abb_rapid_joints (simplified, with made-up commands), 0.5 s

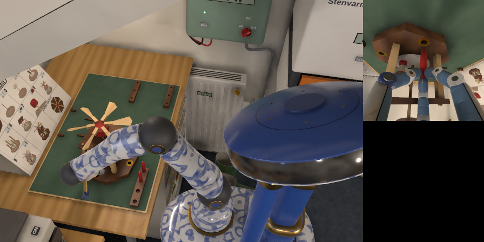R joints -15 23 -5 111 -47 57 58, 505 -77 913, 12 -62 -77, 94 -19 30, 8, tips 0 -13 146, 9 5 146, -11 6 146. Torso joints 447. Base. Camera 50 605 2062, 12 -63 -77, -98 -19 0
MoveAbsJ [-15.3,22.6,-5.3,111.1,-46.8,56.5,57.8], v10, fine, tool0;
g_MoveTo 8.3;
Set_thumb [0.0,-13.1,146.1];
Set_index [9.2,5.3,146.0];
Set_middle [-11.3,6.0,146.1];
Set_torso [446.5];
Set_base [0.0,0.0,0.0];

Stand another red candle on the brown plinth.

MoveAbsJ [-8.3,20.1,-2.7,109.5,-35.4,52.9,45.4], v60, fine, tool0;
g_MoveTo 0.0;
Set_thumb [0.0,-9.7,144.8];
Set_index [5.4,3.3,143.7];
Set_middle [-6.6,2.3,143.8];
Set_base [0.0,0.1,0.0];
